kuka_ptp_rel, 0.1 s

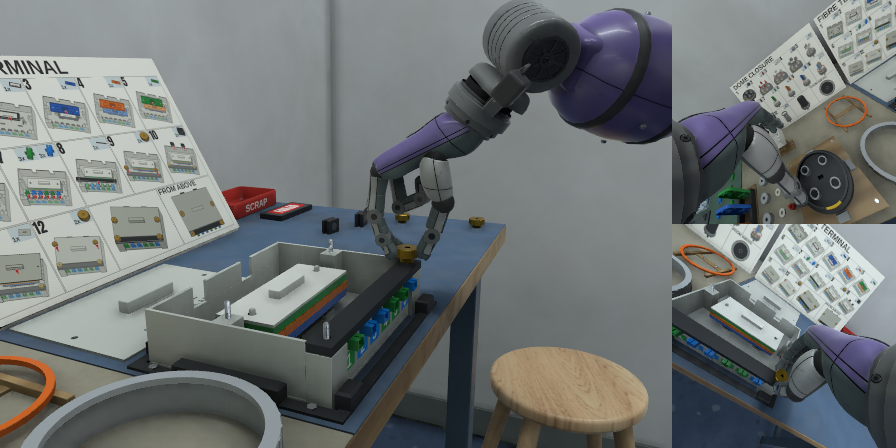R joints 4 32 -25 132 2 -77 39, 336 -156 71, 0 1 -100, 100 1 0, 15, tips 14 31 124, 24 61 125, 6 61 125, -10 42 56. L joints 64 91 -57 125 62 -55 43, 411 353 255, 0 0 -100, -100 0 0, 96, tips 15 12 123, 21 -106 124, 4 -106 125, -13 -107 122. Torso joints 510. Base. Camera 156 400 245, 41 -88 -25, -91 -42 -1

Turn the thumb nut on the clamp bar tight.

R: PTP_REL {A1 0.13, A2 -1.47, A3 -0.28, A4 -0.16, A5 -2.27, A6 -1.74, A7 1.25}
R: GRIP(15.7)
R: SET_thumb({thumb_x 0.0, thumb_y -2.3, thumb_z 0.0})
R: SET_index({index_x 0.0, index_y 2.1, index_z 0.0})
R: SET_middle({middle_x 0.0, middle_y 2.1, middle_z 0.2})
L: PTP_REL {A1 0.00, A2 0.05, A3 -0.01, A4 0.05, A5 -0.01, A6 0.02, A7 0.03}
